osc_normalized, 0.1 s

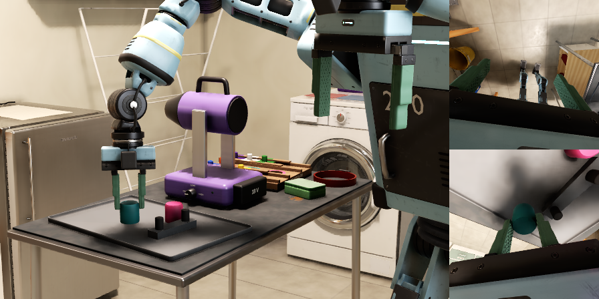R 448 -479 74, 6 11 -99, -88 47 0, 39. L 527 215 359, 0 0 -100, 0 -100 0, 110. Base. Camera 1165 781 483, -60 -78 -20, -79 61 0

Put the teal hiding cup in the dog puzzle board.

[-0.117, 0.064, 0.050, 0.021, 0.026, -0.023, 0.43, 0.000, 0.000, 0.000, 0.000, 0.000, 0.000, -1.00, 0.000, 0.000, 0.000]
